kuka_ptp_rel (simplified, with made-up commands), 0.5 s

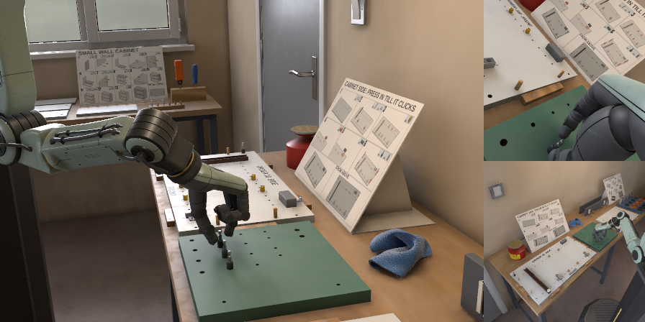R joints -2 -6 108 38 -86 -66, 444 154 32, 2 8 -100, 32 94 8, 7, tips 20 38 149, 21 75 150, 8 53 89, -13 48 79. Torso joints 733. Base. Camera 1021 -616 457, -54 79 -28, 83 55 -4

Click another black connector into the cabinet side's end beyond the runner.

PTP_REL {A1 0.03, A2 0.00, A3 -0.37, A4 0.03, A5 0.27, A6 -0.25}
GRIP(0.2)
SET_thumb({thumb_x 0.2, thumb_y 6.4, thumb_z 0.0})
SET_index({index_x 1.5, index_y -6.1, index_z 0.1})
